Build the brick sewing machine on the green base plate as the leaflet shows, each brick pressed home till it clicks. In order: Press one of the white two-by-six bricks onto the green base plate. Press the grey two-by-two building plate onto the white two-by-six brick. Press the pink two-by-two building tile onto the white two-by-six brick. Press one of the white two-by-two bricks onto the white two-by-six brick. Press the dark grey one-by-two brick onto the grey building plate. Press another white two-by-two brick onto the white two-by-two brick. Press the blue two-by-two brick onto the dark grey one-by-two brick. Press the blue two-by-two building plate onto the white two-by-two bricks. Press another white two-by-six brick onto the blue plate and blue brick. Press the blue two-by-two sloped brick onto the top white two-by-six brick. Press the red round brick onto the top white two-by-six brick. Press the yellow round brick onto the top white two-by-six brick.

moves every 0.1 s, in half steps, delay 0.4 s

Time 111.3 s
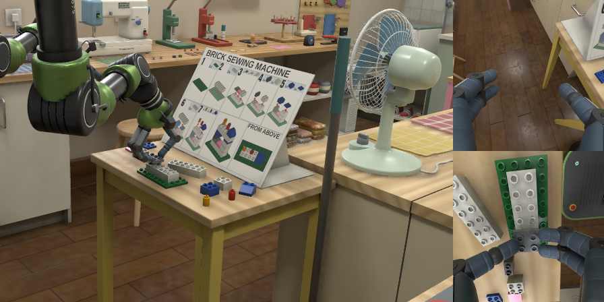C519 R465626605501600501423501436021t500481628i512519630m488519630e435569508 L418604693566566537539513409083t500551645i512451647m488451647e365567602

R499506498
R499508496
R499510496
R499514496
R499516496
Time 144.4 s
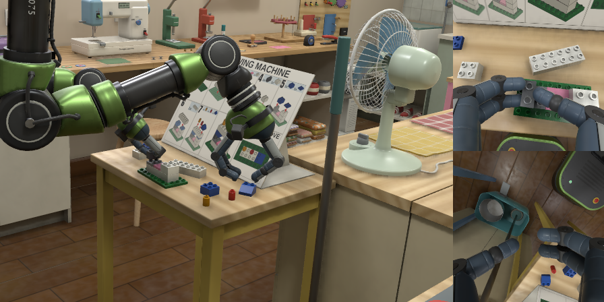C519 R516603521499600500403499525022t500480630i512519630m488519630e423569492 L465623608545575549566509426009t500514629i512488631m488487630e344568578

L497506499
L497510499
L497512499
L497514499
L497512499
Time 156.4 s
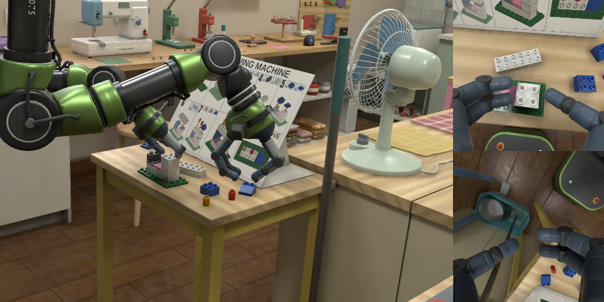C519 R516603521499600500403499524022t500480630i512519630m488519630e423569492 L477616594544576547567507426039t500529630i512473631m488473631e355569581

L574538453497498492500
L557544464498498494500
L532544477
L513542489
L501532497
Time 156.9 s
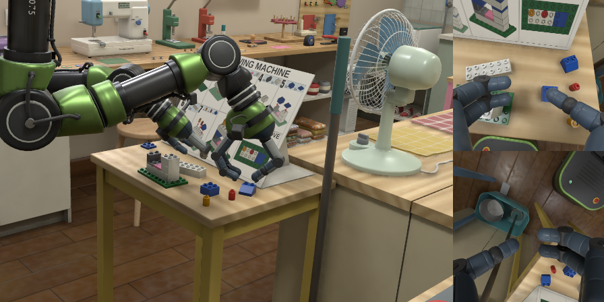C519 R516603521499600500403499525022t500480630i512519630m488519630e423569492 L491613586546575548568504427042t500530630i512471631m488471631e369569580

L497524499
hold
hold
hold
L498500501
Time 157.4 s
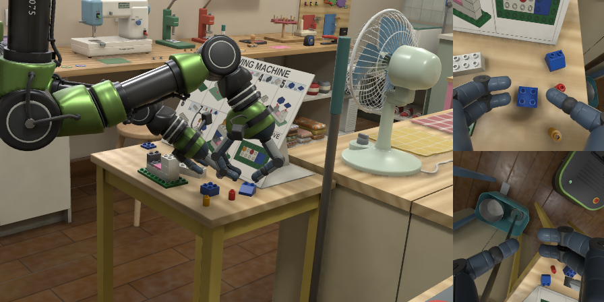C519 R516603521499600500403499524022t500480630i512519630m488519630e423569492 L501623580548574548569502428042t500530630i512471631m488471631e378568579

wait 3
L498506501
L498516501499500498500
L498528501
L499534498t500496500i500504500m500504500
L499530498t500495500i500505500m500505500
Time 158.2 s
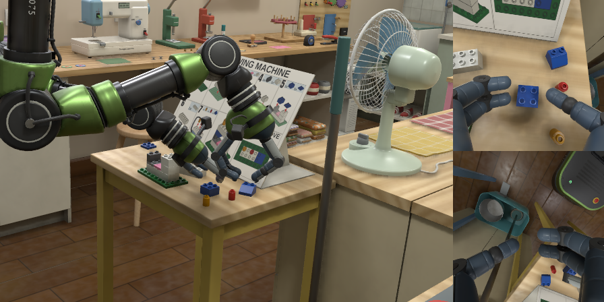C519 R516603521499600500403499525022t500480630i512519630m488519630e423569492 L501625580548574548569502428042t500530630i512471631m488471631e378568579

L499522498t500495500i500505500m500505500
Lt500495500i500505500m500505500
Lt500495500i500505500m500505500
L498500501t500495500i500505500m500505500
Lt500500499i500505500m500499500
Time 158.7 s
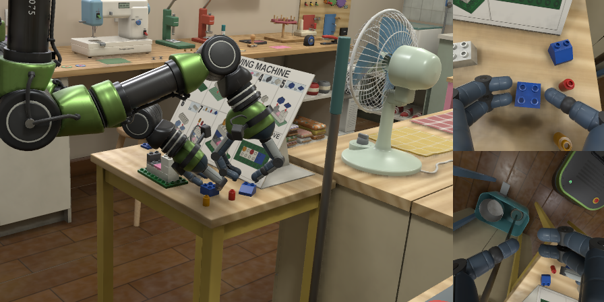C519 R516603521499600500403499525022t500480630i512519630m488519630e423569492 L501631580548574548569501428036t500527630i512474631m488474631e379568578

Lt500499499i500501500m500501500
Lt500492496i500505498m500506498
L497498499t500485492i500509495m500511495
L497496499t500481489i500513493m500514493
L497490499t500483490
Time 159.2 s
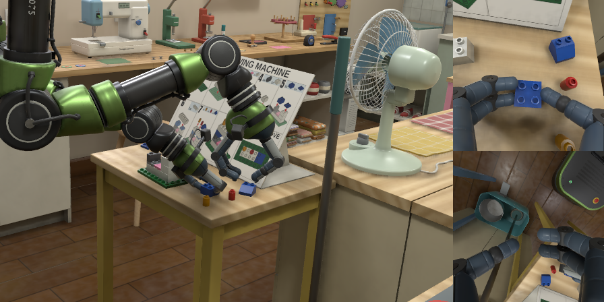C519 R516603521499600500403499524022t500480630i512519630m488519630e423569492 L501632579548573547569501428027t500523630i512479631m488478631e379568578

L498484501t500485492i500514492
L498472501m500515493
L498462501t500486493
L498452501
L494446502
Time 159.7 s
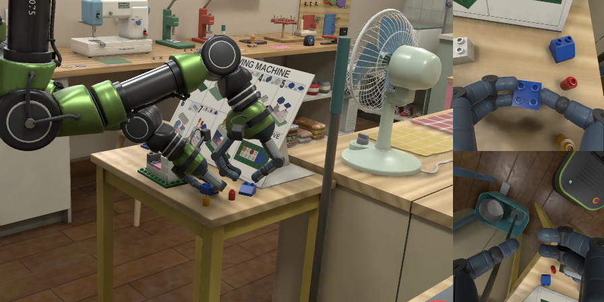C519 R516603521499600500403499524022t500480630i512519630m488519630e423569492 L501632579548574547569501428024t500520627i512479631m488478631e379568578

L484442510
L470440522
L451444535503502501500
L434450548
L423462558501504502500
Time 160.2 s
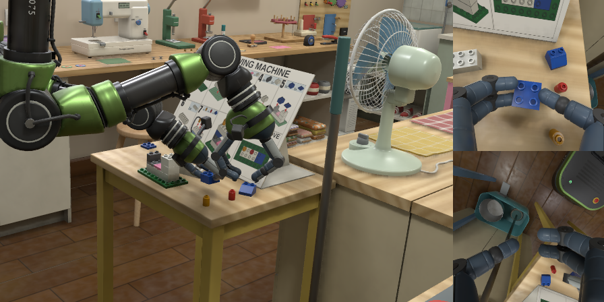C519 R516603521499600500403499524022t500480630i512519630m488519630e423569492 L501624580549574547569501428024t500520627i512479631m488478631e377568579

L417472563501504502500
L413484566t500486494i500515491
L413494564503502501500
L417504563501502502500
L421512559501504502500
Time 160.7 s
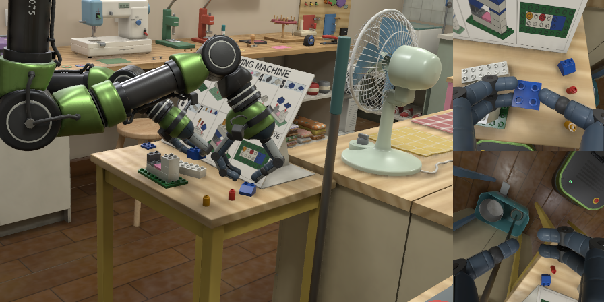C519 R516603521499600500403499524022t500480630i512519630m488519630e423569492 L491613587549574547568502427024t500520627i512479631m488478631e365569581

L434522548
L447530536
L470528522
L484524510
L494514502503500501500
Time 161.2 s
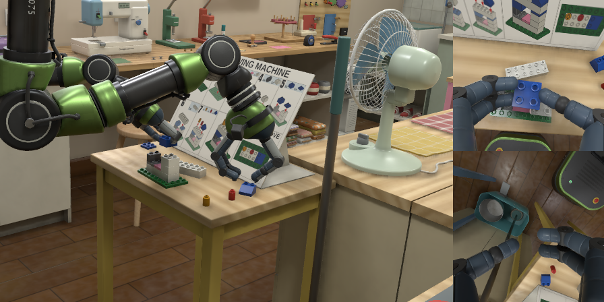C519 R516603521499600500403499525022t500480630i512519630m488519630e423569492 L473612602549574546566503425024t500520628i512479631m488478631e348568580

L497506499t500487494i500515490m500515492
hold
hold
hold
L500500500502496499500
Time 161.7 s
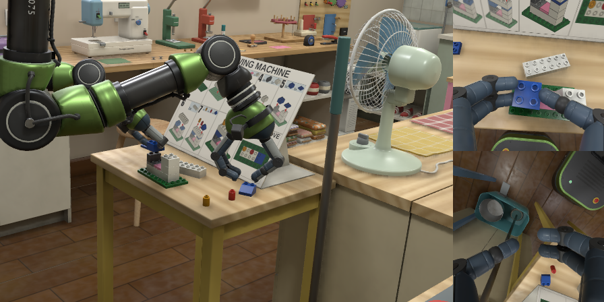C519 R516603521499600500403499525022t500480630i512519630m488519630e423569492 L467617607549574546565503424024t500520628i512479631m488478631e343567577

L500500500504494500500
L500502500
L500502500
L498504501
L498504501
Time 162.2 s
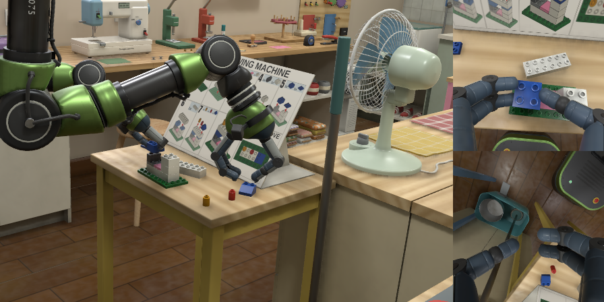C519 R516603521499600500403499524022t500480630i512519630m488519630e423569492 L467617607549574546566504425025t500521628i512479631m488478630e344567577

L497506499t500487495i500516490
L497506499
L499506498
L499506498
L497510499
